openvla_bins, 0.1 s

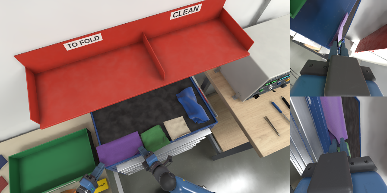R -18 287 933, -53 -40 75, -20 -80 -57, 13. L -224 360 896, 45 -63 63, -5 -72 -69, 13. Base. Camera 991, -2 -44 -90

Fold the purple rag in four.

130 129 125 128 128 128 35 126 130 126 128 128 128 35 128 128 128
